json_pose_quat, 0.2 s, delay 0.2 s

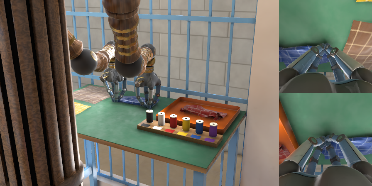R 719 49 1, 1 0 -100, 70 72 1, 0, tips 0 -9 181, 15 0 179, 1 6 181, -14 0 180. L 709 254 2, 0 0 -100, -72 70 0, 1, tips 0 8 183, 8 -2 182, 1 -13 177, -8 -2 179. Base. Camera -643 -750 618, 80 50 -33, 52 -85 -2
{"right": {"position": [0.719, 0.049, 0.001], "rotation": [0.002, 0.376, 0.926, 0.003], "gripper": 0.000, "thumb": [0.000, -0.009, 0.181], "index": [0.015, 0.000, 0.179], "middle": [0.001, 0.006, 0.181], "ring": [-0.014, 0.000, 0.180]}, "left": {"position": [0.709, 0.254, 0.002], "rotation": [0.001, -0.388, 0.922, -0.002], "gripper": 0.001, "thumb": [0.000, 0.008, 0.183], "index": [0.008, -0.002, 0.182], "middle": [0.001, -0.013, 0.177], "ring": [-0.008, -0.002, 0.179]}, "base": [0.000, 0.000, 0.000]}

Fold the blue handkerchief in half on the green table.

{"right": {"position": [0.717, 0.047, -0.002], "rotation": [-0.001, 0.376, 0.926, 0.000], "thumb": [0.000, 0.023, 0.161], "index": [-0.019, 0.000, 0.154], "middle": [0.000, -0.029, 0.150], "ring": [0.025, 0.000, 0.151]}, "left": {"position": [0.709, 0.254, -0.001], "rotation": [0.002, -0.388, 0.921, -0.002], "gripper": 0.000, "thumb": [0.000, -0.026, 0.161], "index": [-0.034, 0.000, 0.150], "middle": [0.000, 0.019, 0.153], "ring": [0.029, 0.000, 0.150]}}
